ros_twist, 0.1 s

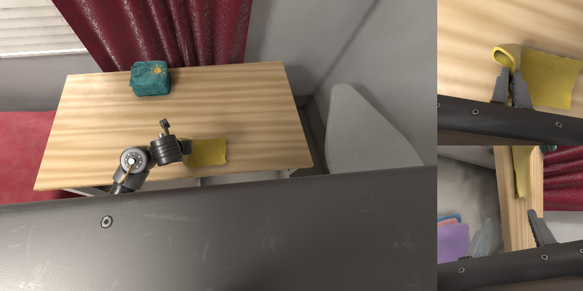R 214 -83 906, 89 22 -41, 38 14 91, 53. L 413 109 940, 43 -5 -90, -1 -100 5, 7. Base. Camera 109 -4 1616, 40 -4 -91, -9 -100 0

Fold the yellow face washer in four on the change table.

right_twist: {linear: {x: 0.000, y: 0.000, z: 0.000}, angular: {x: 0.00, y: 0.00, z: 0.00}}
right_gripper: {position: 0.053}
left_twist: {linear: {x: 0.000, y: -0.086, z: 0.036}, angular: {x: 0.28, y: -0.02, z: 0.09}}
left_gripper: {position: 0.008}
cmd_vel: {linear: {x: 0.000, y: 0.000}, angular: {z: 0.00}}
